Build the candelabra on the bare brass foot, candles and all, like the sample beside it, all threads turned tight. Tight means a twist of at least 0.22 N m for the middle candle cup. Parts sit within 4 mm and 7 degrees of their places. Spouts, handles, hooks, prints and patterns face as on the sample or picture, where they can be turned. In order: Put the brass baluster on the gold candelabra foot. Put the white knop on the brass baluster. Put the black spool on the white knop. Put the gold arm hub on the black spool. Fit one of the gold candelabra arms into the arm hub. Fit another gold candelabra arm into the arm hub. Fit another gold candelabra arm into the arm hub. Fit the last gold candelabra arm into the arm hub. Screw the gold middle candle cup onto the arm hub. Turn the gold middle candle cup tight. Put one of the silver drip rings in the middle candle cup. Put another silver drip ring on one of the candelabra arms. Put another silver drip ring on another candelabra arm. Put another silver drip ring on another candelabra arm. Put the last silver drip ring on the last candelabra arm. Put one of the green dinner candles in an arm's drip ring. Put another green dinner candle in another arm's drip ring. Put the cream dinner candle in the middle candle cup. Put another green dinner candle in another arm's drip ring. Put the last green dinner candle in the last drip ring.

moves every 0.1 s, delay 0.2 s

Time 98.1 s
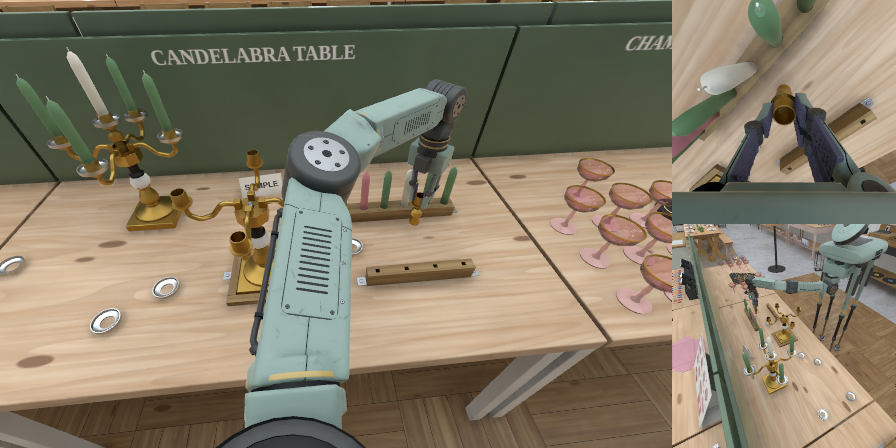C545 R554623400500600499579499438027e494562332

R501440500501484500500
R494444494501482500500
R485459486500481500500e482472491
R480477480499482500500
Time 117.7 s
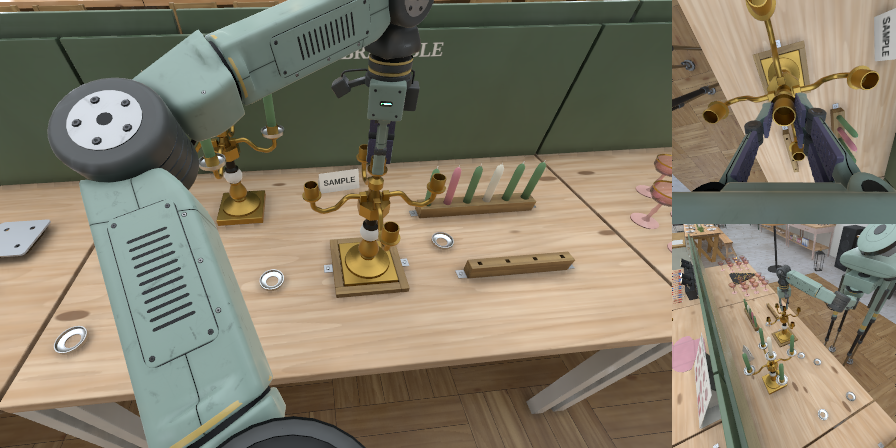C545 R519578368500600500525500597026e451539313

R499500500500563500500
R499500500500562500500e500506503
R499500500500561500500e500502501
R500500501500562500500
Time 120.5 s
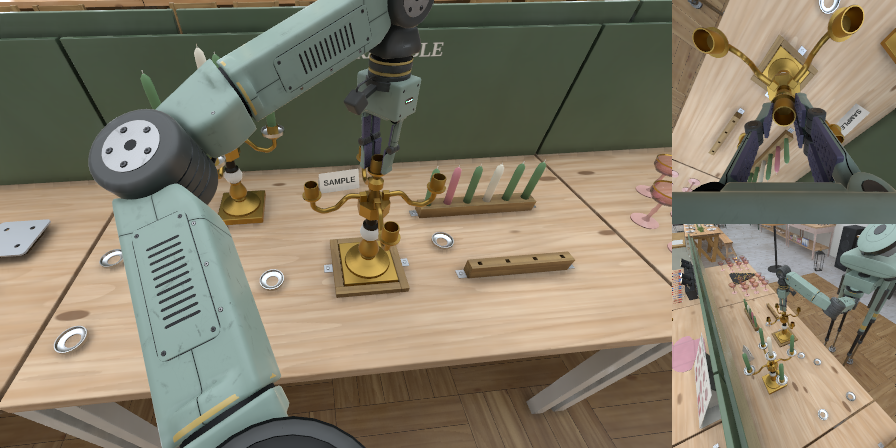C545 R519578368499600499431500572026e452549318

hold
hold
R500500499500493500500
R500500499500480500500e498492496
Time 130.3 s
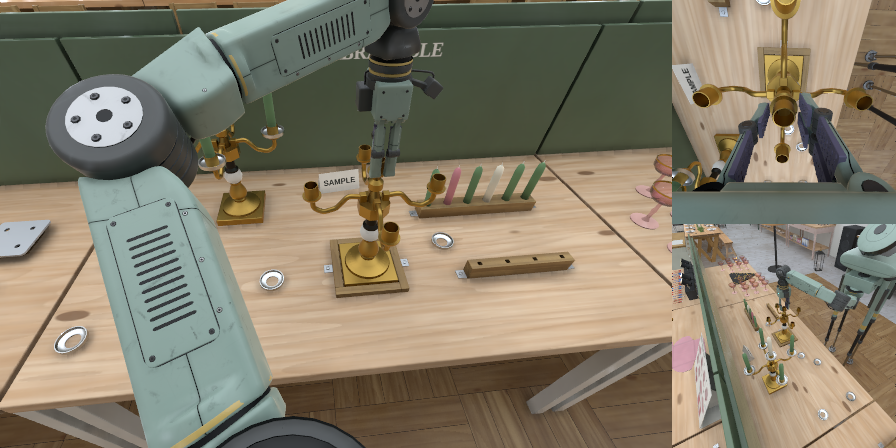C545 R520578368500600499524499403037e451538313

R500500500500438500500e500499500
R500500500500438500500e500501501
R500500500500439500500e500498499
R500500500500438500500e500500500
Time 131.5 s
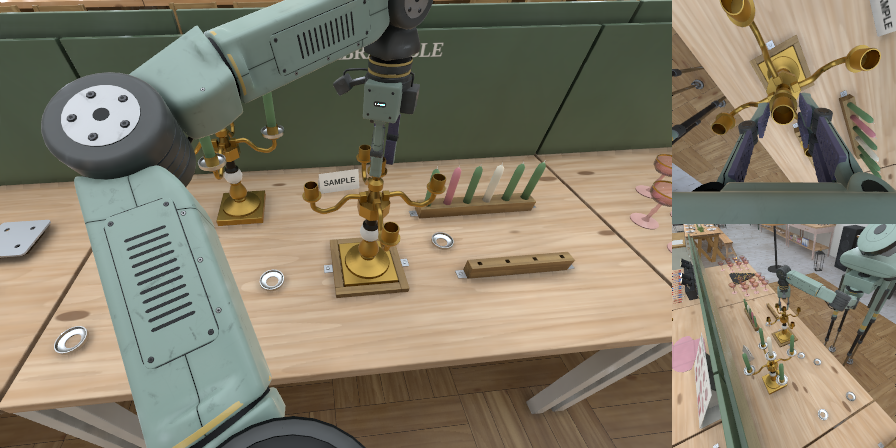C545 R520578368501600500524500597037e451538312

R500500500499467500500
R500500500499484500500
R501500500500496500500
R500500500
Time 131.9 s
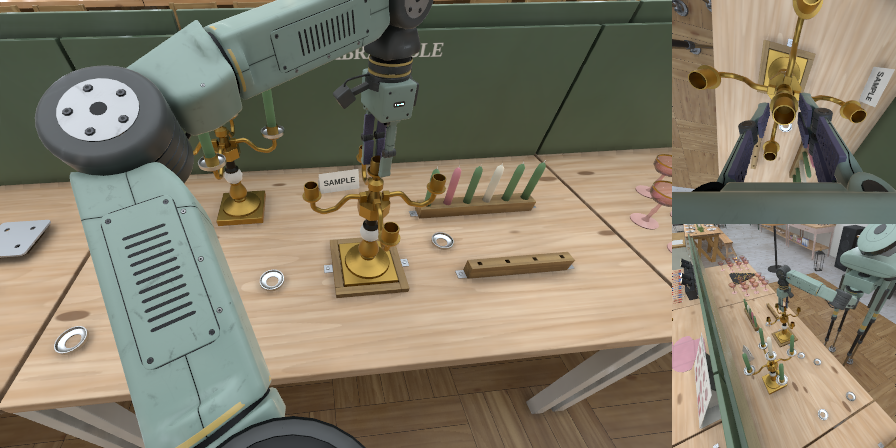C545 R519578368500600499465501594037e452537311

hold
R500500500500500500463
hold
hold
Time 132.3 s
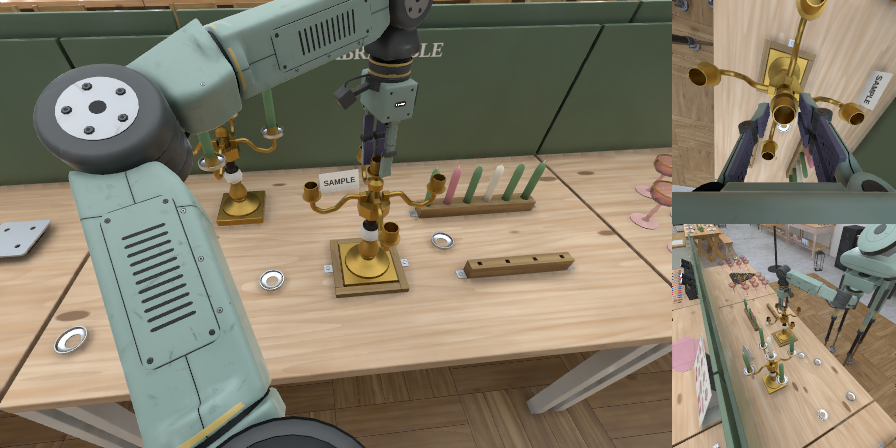C545 R519578368500600500464500593037e452536311

hold
hold
hold
hold
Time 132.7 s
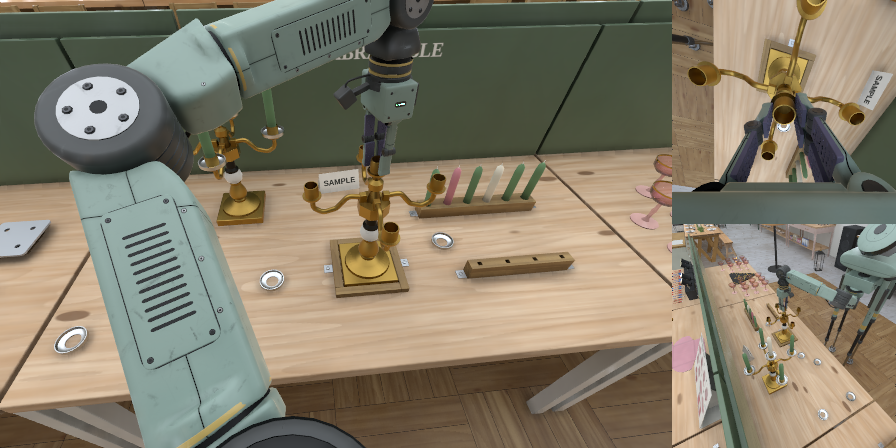C545 R520578368500600500464500593027e452536311

hold
R500500500500508500500
R500500499500522500500
R500500499500539500500
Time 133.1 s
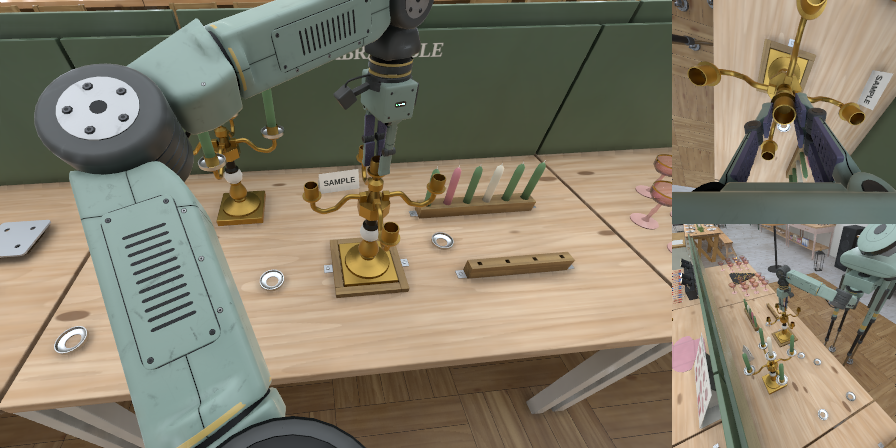C545 R520578368500600500465500594027e452536311

R500500499500552500500
R500500500500559500500e499519510
R500500500500561500500
R500500500500563500500
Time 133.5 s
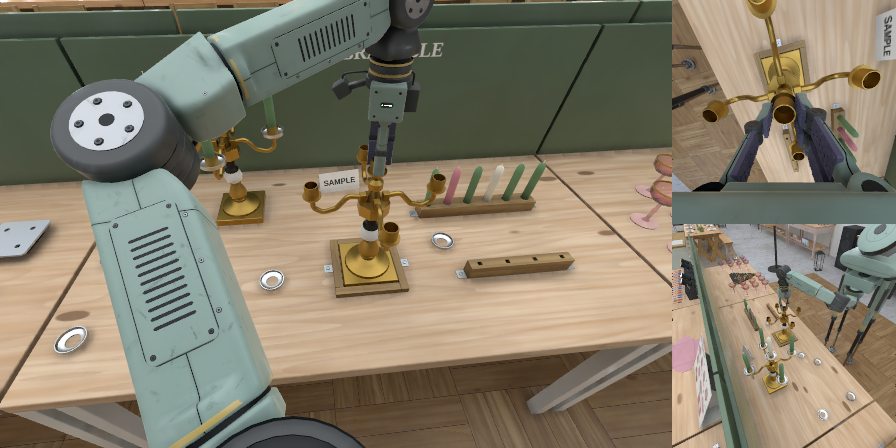C545 R520578367500600500523500597027e451540313

R500500501500562500500
R500500501500561500500e501506503
R500500501500562500500
R500500501500563500500e500499499
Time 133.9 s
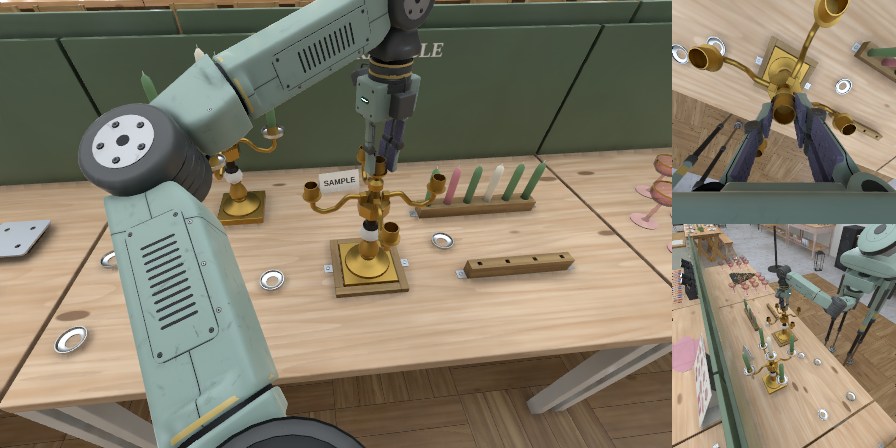C545 R519578367500600500590501544027e451547317

R500500501500562500500e500496499
R501500502500563500500
R501500502500563500500e500499500
R501500501501561500500
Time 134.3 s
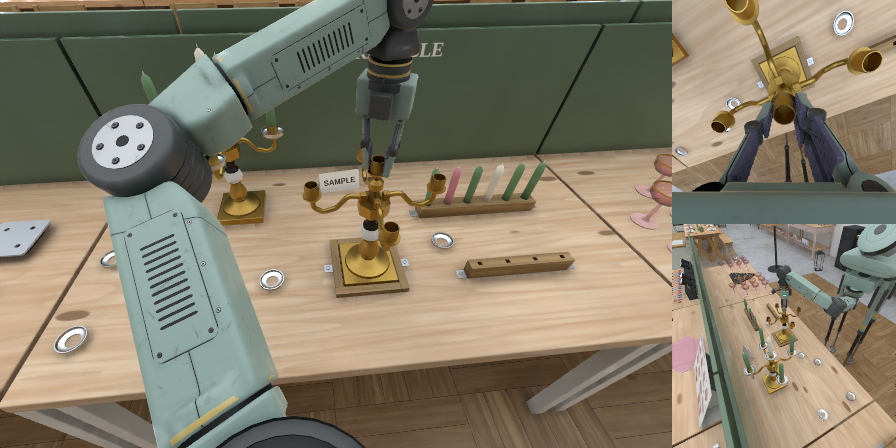C545 R519578367499600500590500457027e451547317

R502500501501562499500e499500499
R502500501500561500500e500498499
R502500501500563500500
R502500501500561500500e500498499
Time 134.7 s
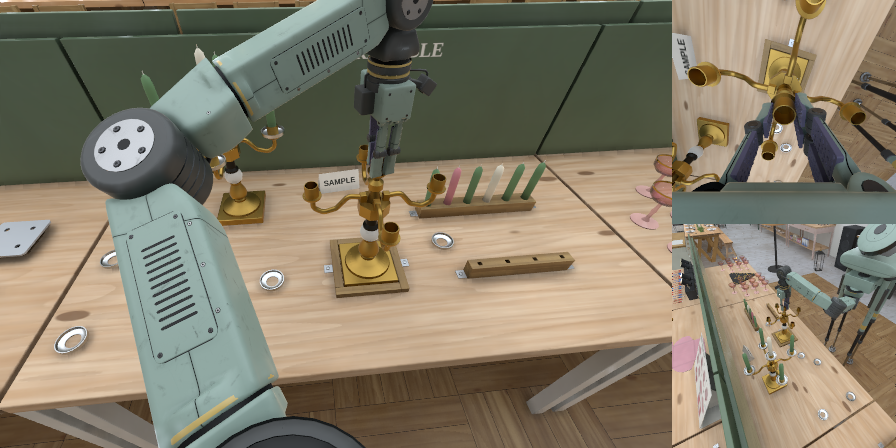C545 R519578368500600500524500403027e451548317

R502500500500562500500
R502500500500562500500e500499499
R502500500500563500500e500499499
R502500500500552499500
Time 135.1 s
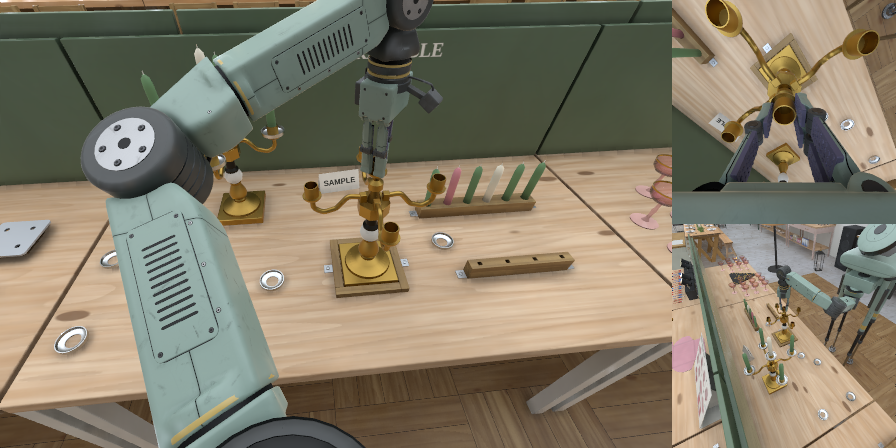C545 R519578368500600501439500421027e451548317

R502500500500537500500
R501500500500526500500e500497499
R501500500500521500500e499490496
R501500500500520500500
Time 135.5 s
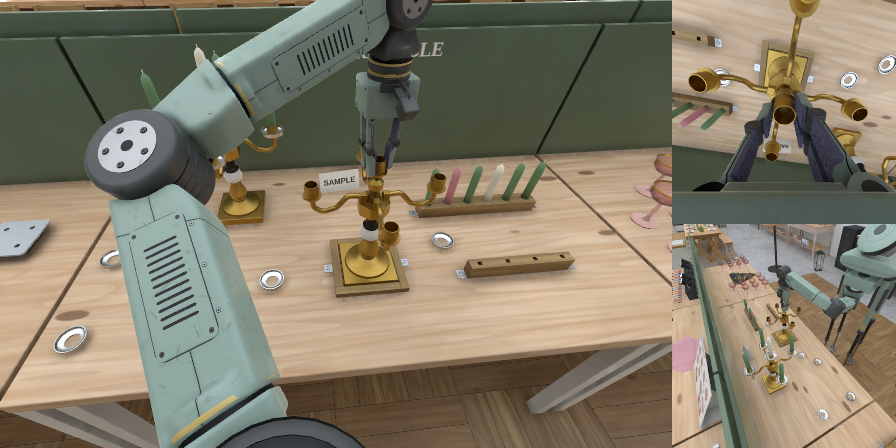C545 R519578368500600501403500475027e451549317

R501500500500520500500
R501500500500529500500
R501500499500545500500
R501500499500552500500e502508504
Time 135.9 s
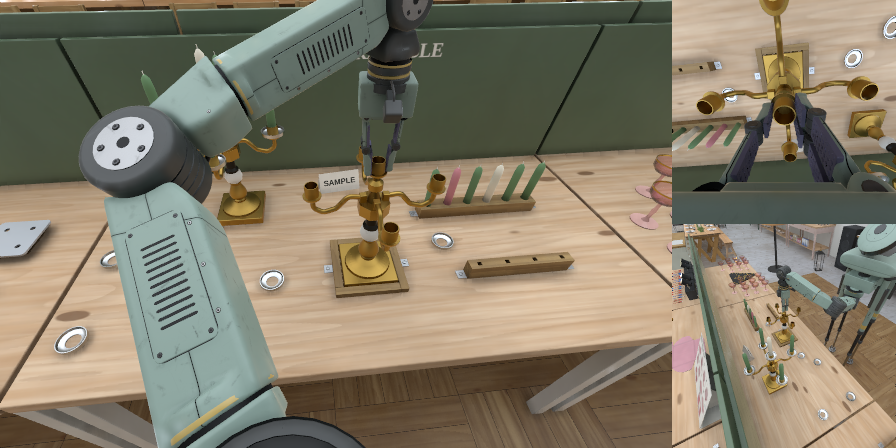C545 R519579368500600501400500505027e451547317

R501500499499546500500e501497499
R501500500500533500500
R501500500500517500500
hold
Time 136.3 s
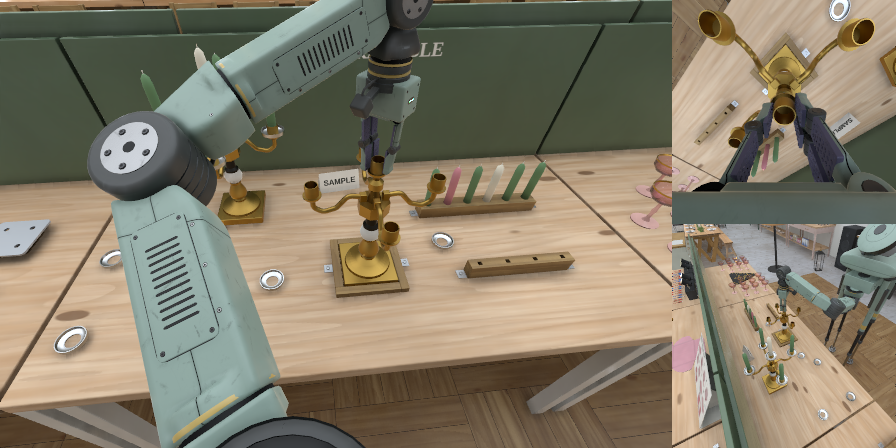C545 R519578368500600500424500565027e451549318

hold
R501500500500499500521
hold
hold
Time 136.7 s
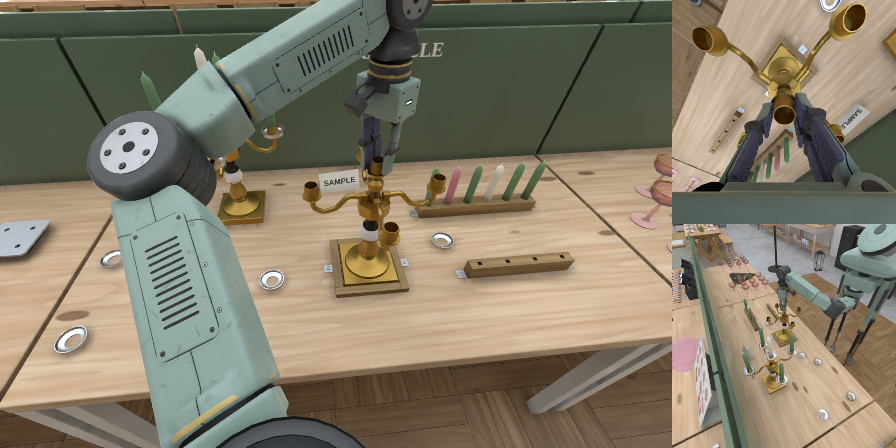C545 R519578368500600500430500572027e451549318

hold
hold
hold
R500500500500498500500
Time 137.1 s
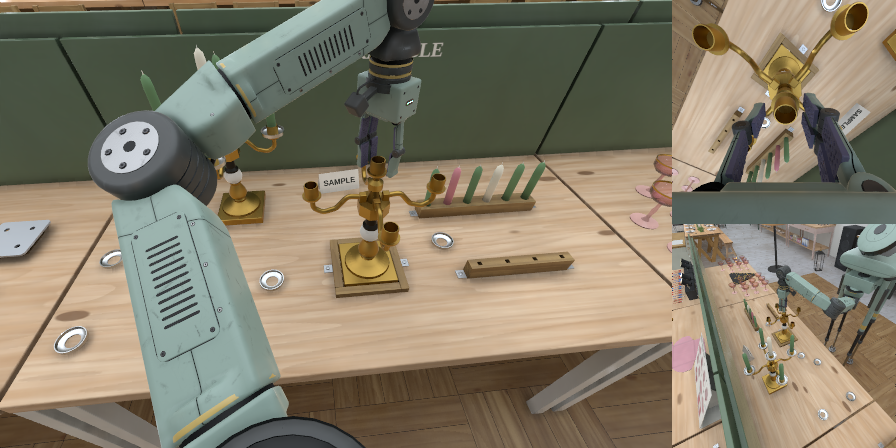C545 R520578368500600500430500571048e451549318

R500500500500486500500
R499501500500472500500e499492496
R499501500500458500500
R500501499500449500500
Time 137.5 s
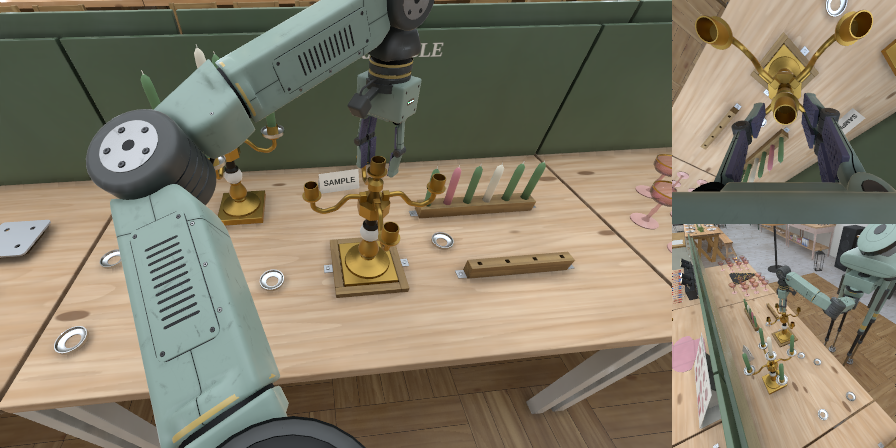C545 R520578368500600500421500562048e451549318

R501502499500445500500
R500502500500443500500e500483491
R500502500500443499500
R500501500500442499500e500491495
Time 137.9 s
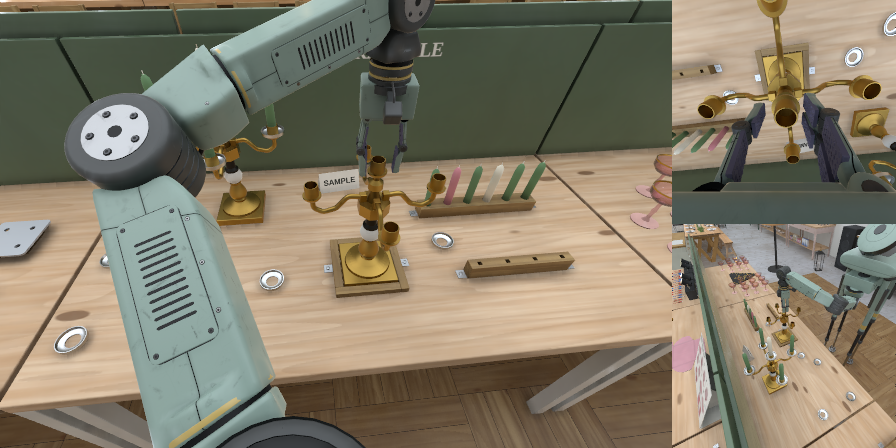C545 R520579368500600500400500493048e451544315

R500501500500443500500e500498499
R500502501499443500500e500498499
R500502500500443500500e500501501
R500502500500443500500e499501500
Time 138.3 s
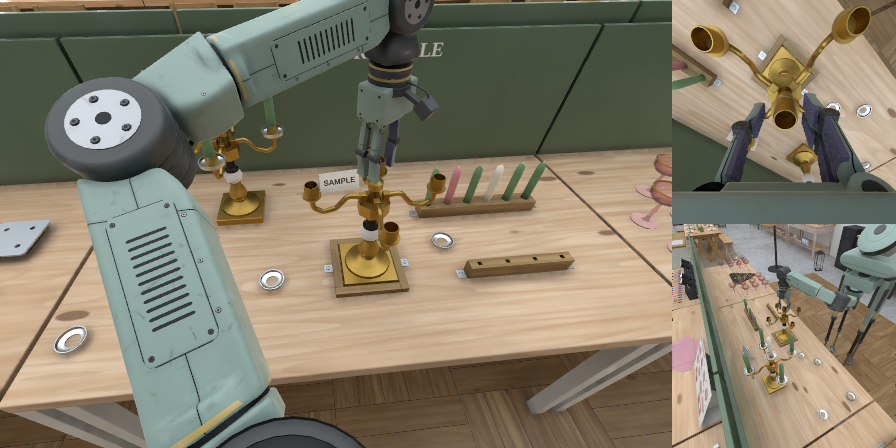C545 R520580368500600500437500422048e451539313

R500502500500443500500e499504501
R500501500500444500500
R500501500500451500500e499501500
R500501500500460500500e499504502
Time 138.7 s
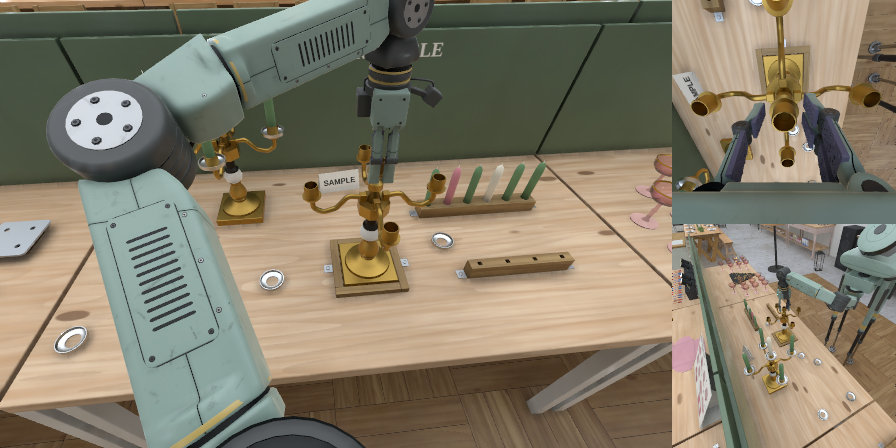C545 R520581368500600500514500401048e451539313

R500501500500477499500
R500501500500491500500
hold
hold
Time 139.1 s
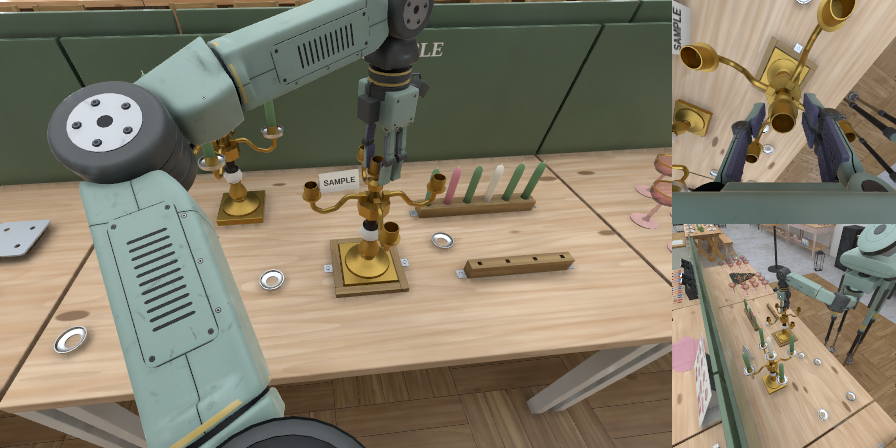C545 R520581368501600500558500418048e451540313

R500500501500501500460
R500500500500500500460
R500500500500500500460
R500500500500500500460
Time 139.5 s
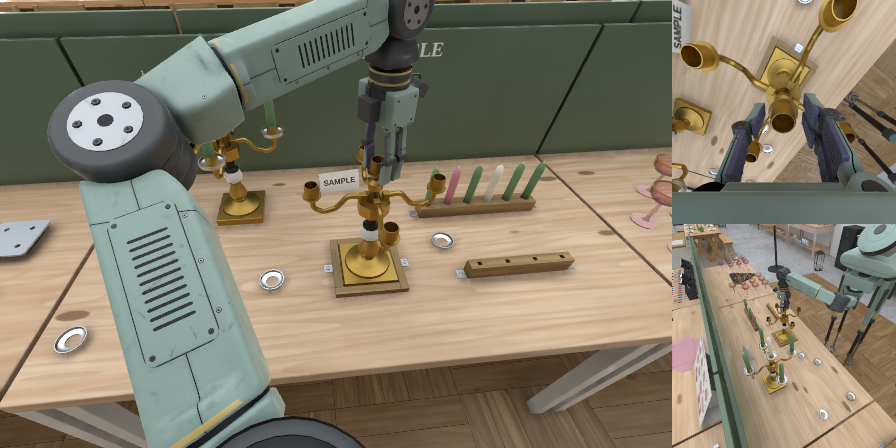C545 R520581368500600500558500418047e451540313

R500500500500500500461
hold
hold
hold
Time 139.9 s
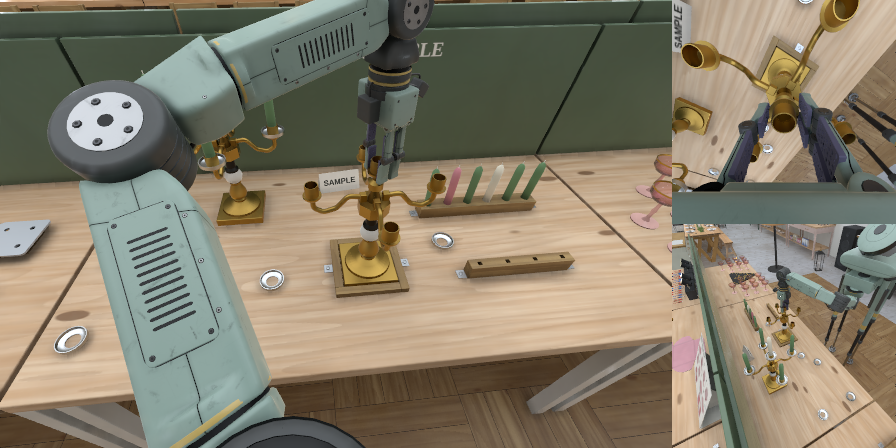C545 R520581368500600500558500419036e451540313

R501500499500502500500
R501500499500513500500
R501500498500527500500
R501500498500540500500
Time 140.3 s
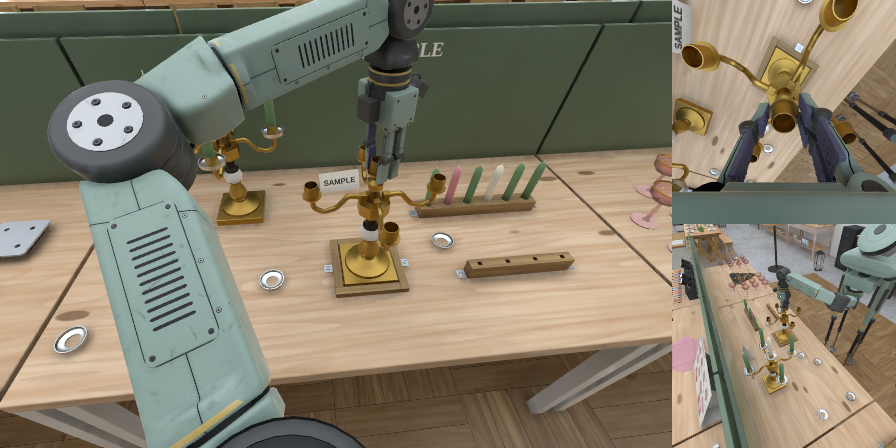C545 R520581368500600500556500417036e451540313

R500500498500549500500
R500500498500553500500
R500500498500554500500
R500500498500554500500
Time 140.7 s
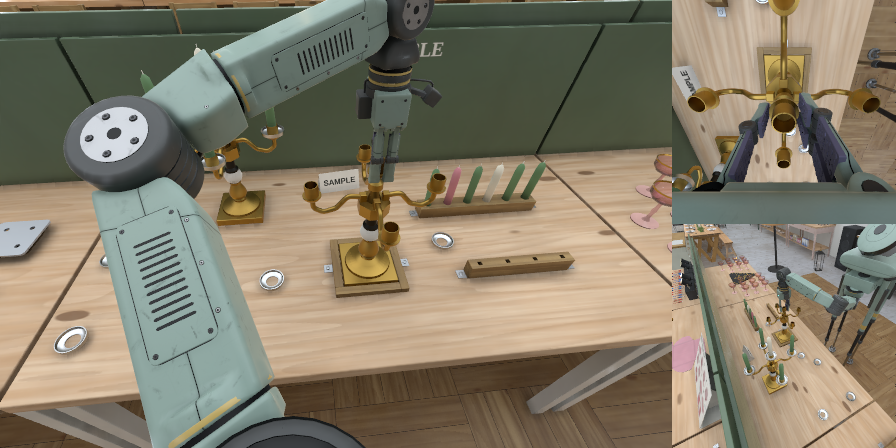C545 R520581368500600500500500400036e450544315

R499500498500554500500e499503501
R499500498500555500500
R499500498500554500500
R499500498500547500500e499499499
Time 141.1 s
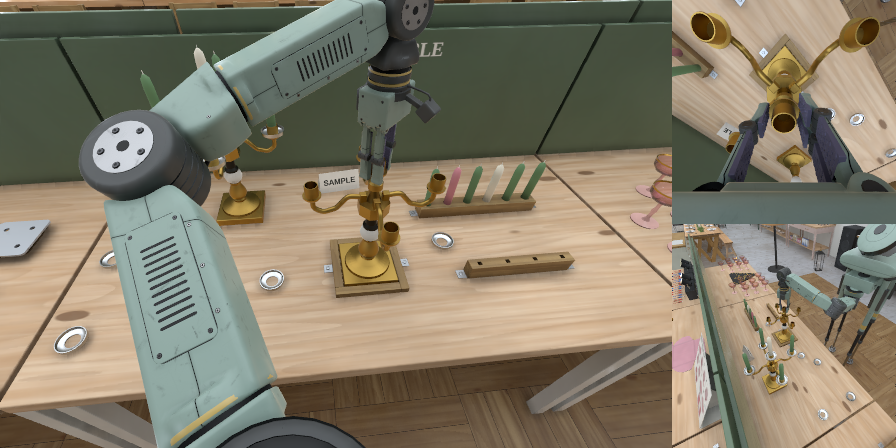C545 R519581367500600500431500428036e450548317

R498500499500539500500e498491495
R498500499500531500500
R499500499500525500500
R499500499500520501500
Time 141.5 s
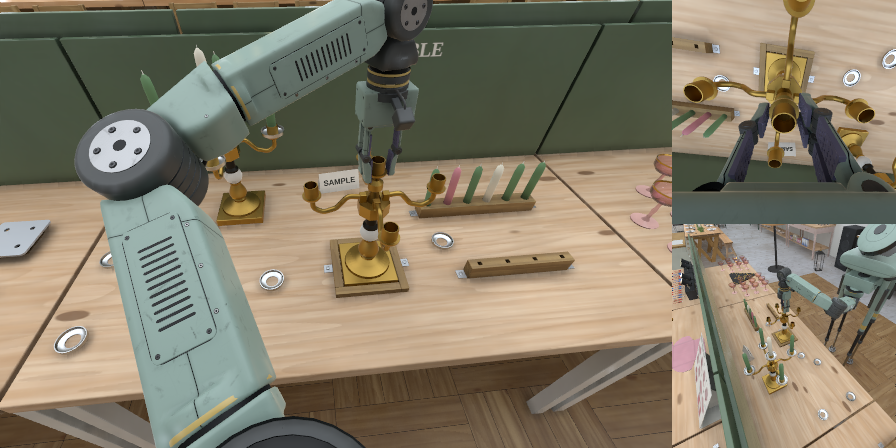C545 R519581367500600500402500482036e450548316

R499500499500516501500
hold
hold
R499500499500502500500
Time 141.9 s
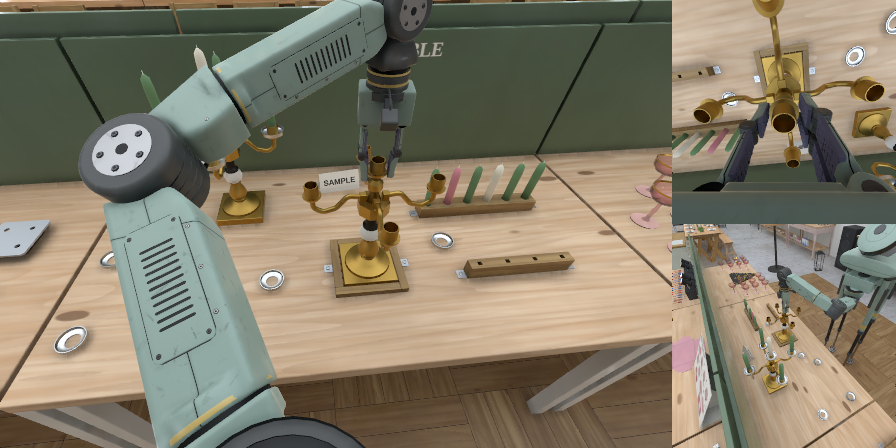C545 R519581367500600500400500506036e449549317

hold
R500500500500500500500
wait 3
R500500500500500500539
hold
hold
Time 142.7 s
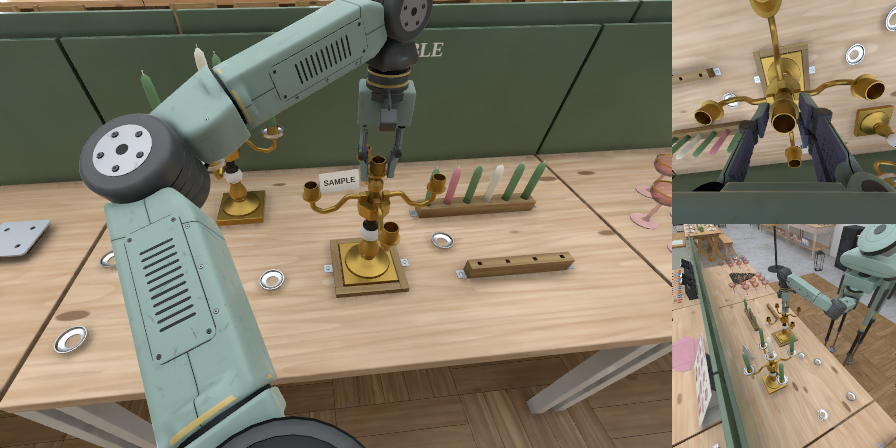C545 R519581367500600501400500507036e449549317

hold
hold
hold
hold
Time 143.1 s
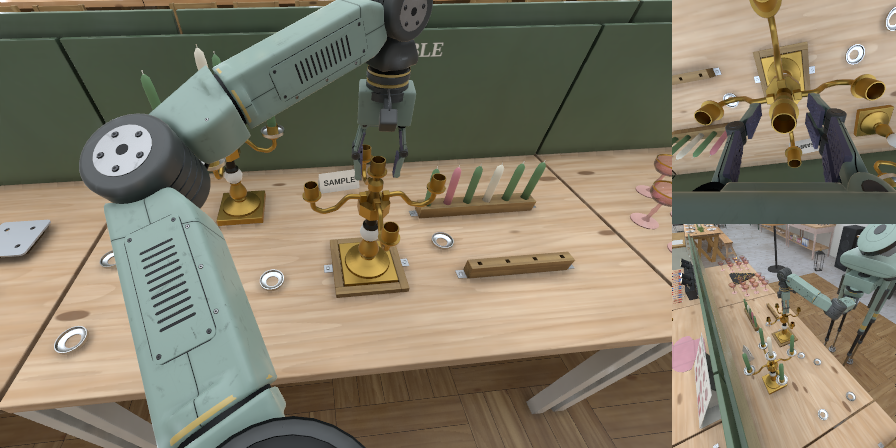C545 R519581367500600501400500507062e450549317

hold
R500499500
R499492500500501500500
R499484499500502500500
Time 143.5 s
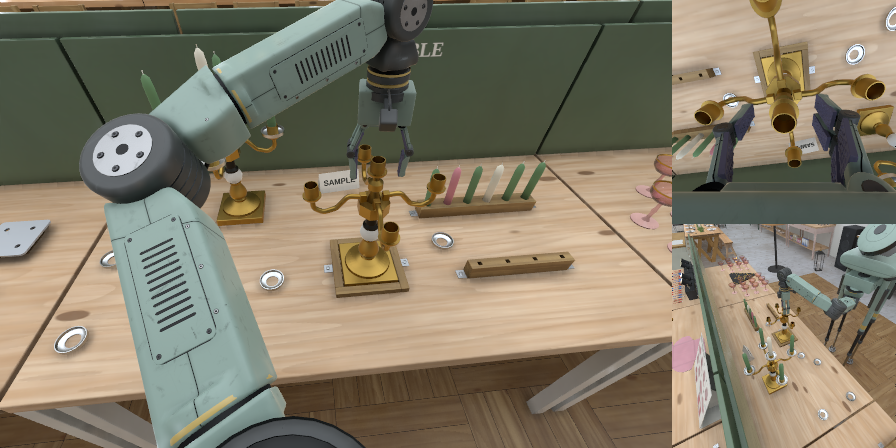C545 R519581367500600501400500507075e450549317

R498476499
R497472499
R486476495501501500500
R471483490502503500500
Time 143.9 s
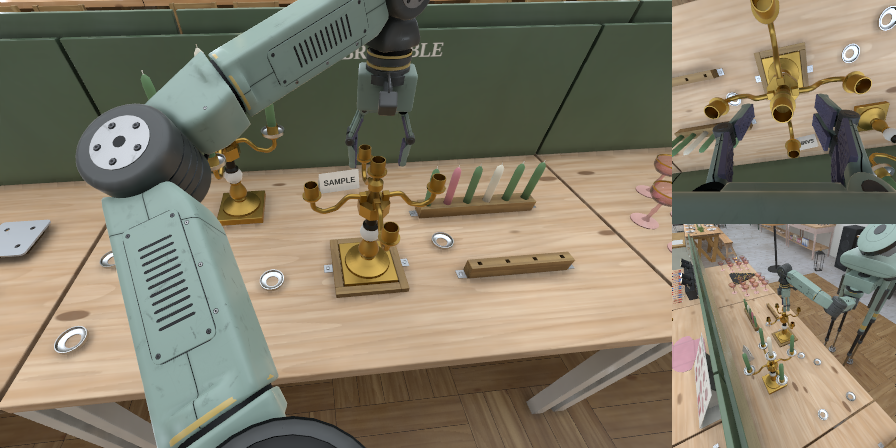C545 R518574367500600501400500509075e451547316

R457498485503504500500e463496472
R449514482503504500500e453501463
R449529482503505500500e450514462
R455538484503505499500e455525466
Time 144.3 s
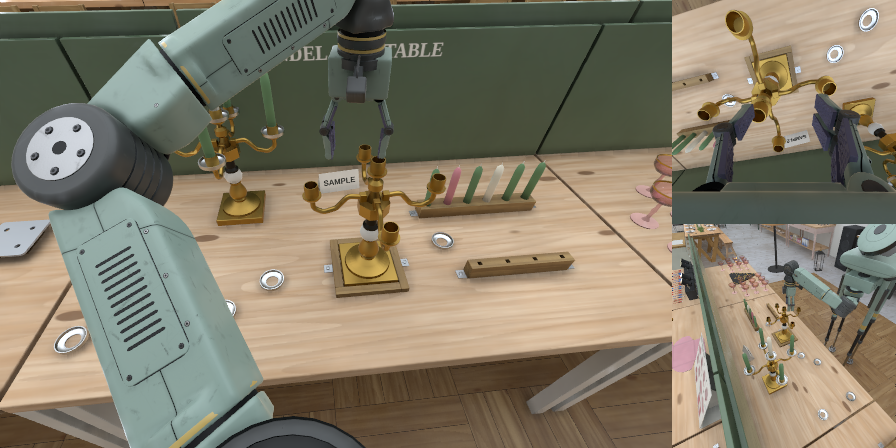C545 R505569362500600504401500513075e443544310

R460545487503505499500e461519463
R462549488503505500500e465519462
R465551490503504500500e470526467
R467554491503504499500
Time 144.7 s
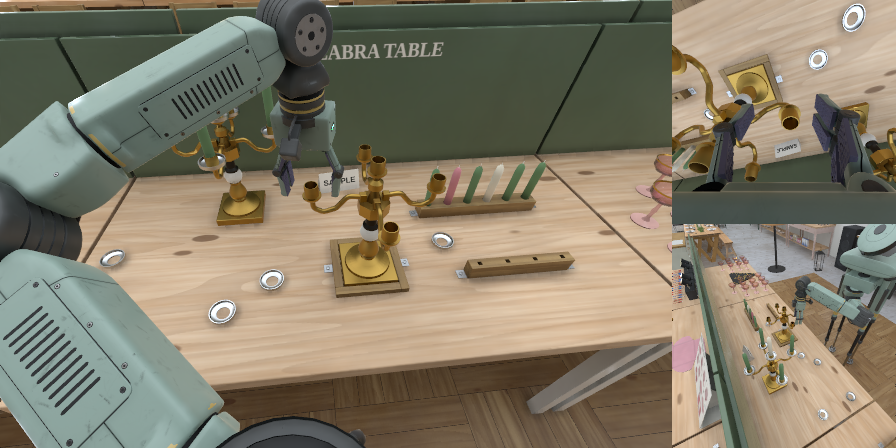C545 R487586356502600509402500520075e424551294

R469553494503504499500
R469553495503504499500
R469555496502504499500
R470555498502503500500
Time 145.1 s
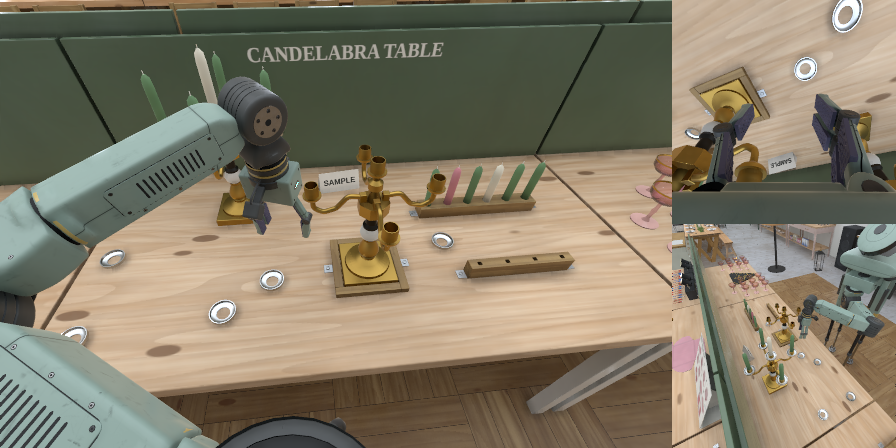C545 R473608353504599514403500526075e412564281

R475553500503503500500
R481551502
R488541503501501500500
R495530503
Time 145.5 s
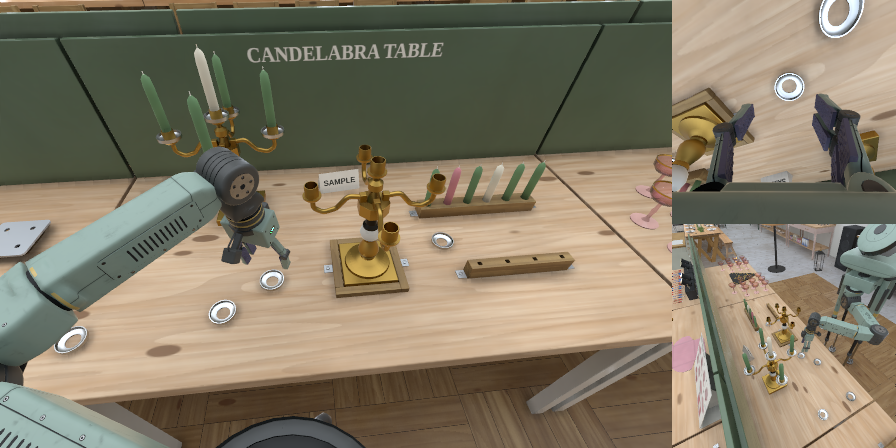C545 R461631352506598517405500531075e406579270

R498516502
R500505501
hold
hold
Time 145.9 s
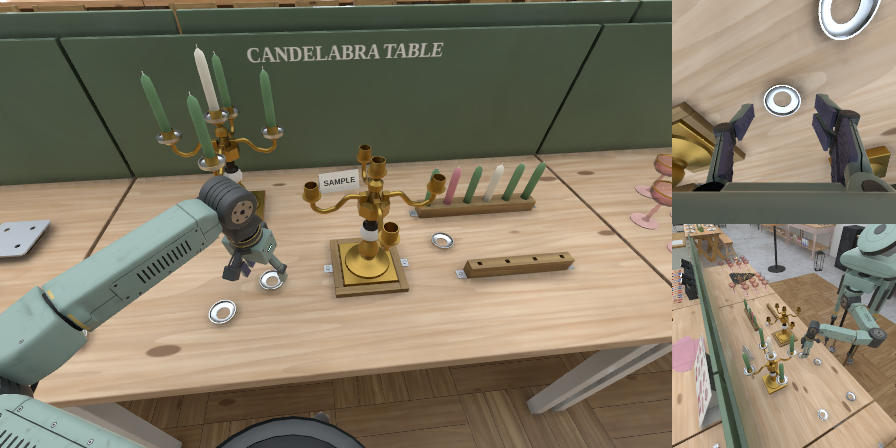C545 R459642353506598517405500531075e406586267

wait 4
R500499500
hold
hold
hold
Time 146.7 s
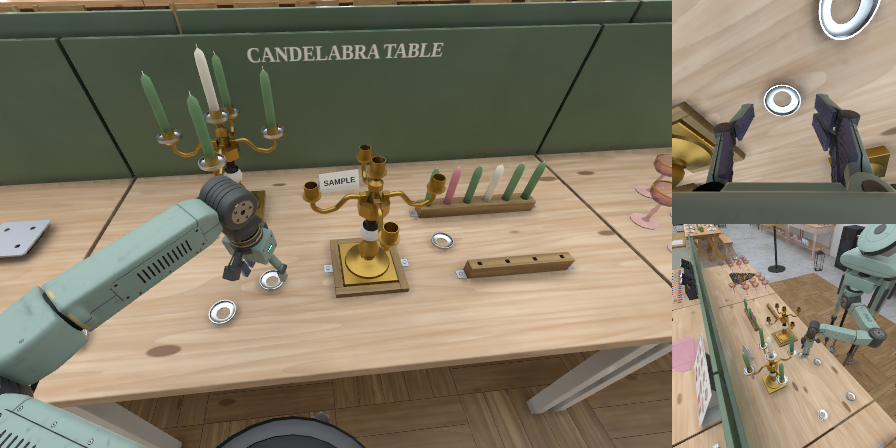C545 R459642353505598517405500531075e406585268

R502510502
R504519504501499499500
R504523505
R502520504
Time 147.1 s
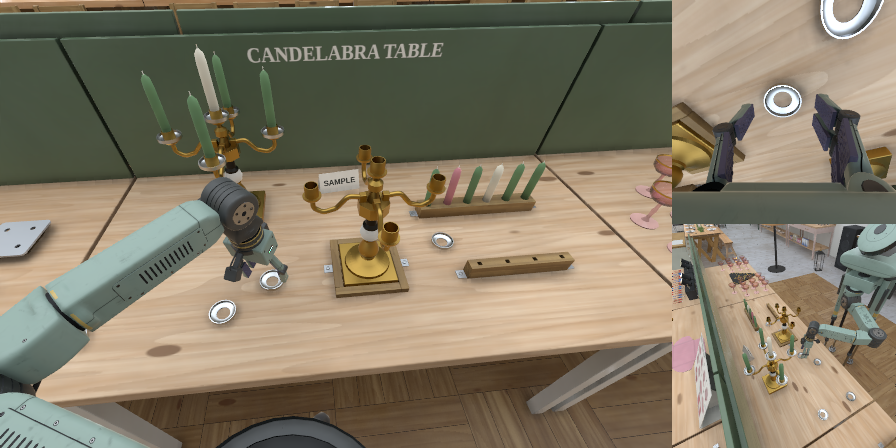C545 R460644354506598517405500531075e406586268

R501512502
hold
hold
hold
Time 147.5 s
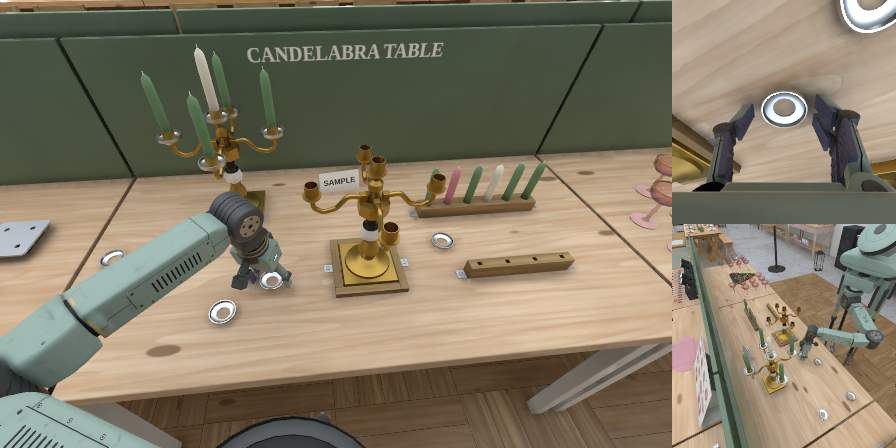C545 R461651355506598518405500530075e407590269

R500500500500500500476
hold
hold
hold
hold
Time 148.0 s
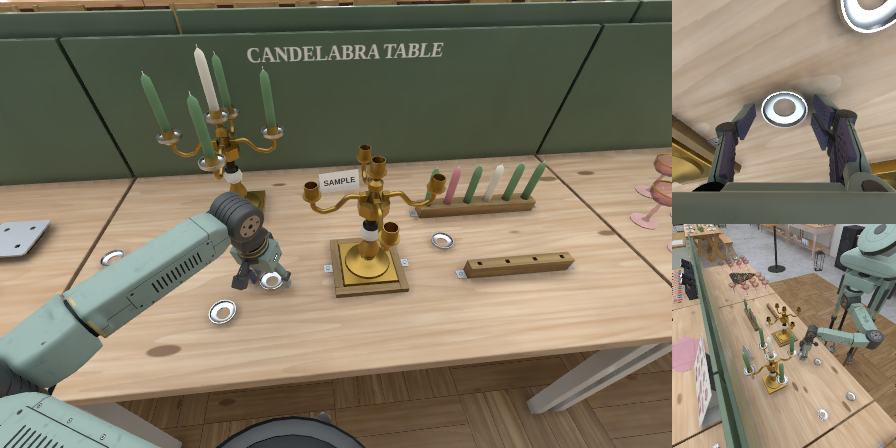C545 R461651355506598518405500530068e407590269

hold
hold
hold
R500494501
R500485501e500496501
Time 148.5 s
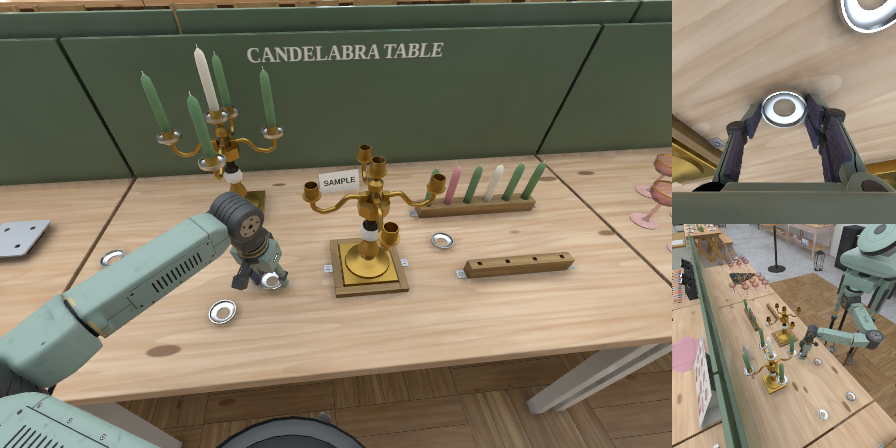C545 R461651355506598518405500530056e407590269

R500472500e499488501
R500458498e499480501
R501446498e499473502
R502439497500501500500e500470503
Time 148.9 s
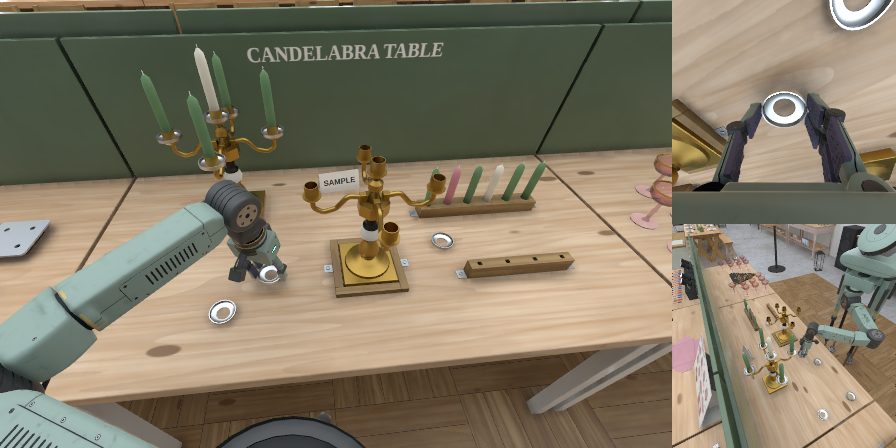C545 R461643355506598518405500530056e406588269

R504438496500502500500e502470504
R505439495500503500500
R509441494499504500500
R514439493499505500500
